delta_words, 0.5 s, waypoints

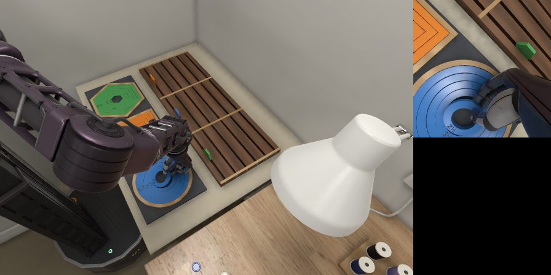R -119 669 349, -52 78 -34, 65 62 43, 10, tips 12 27 104, 21 50 105, 6 50 106, -8 36 47, -18 35 42. Base. Camera 1567, -1 82 58, 100 1 0

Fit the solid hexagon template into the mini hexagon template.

R right 3 down 4 away 2 tipaway 9 tipright 14 open 5t500497500i499503500m500503500r500498506l501497506
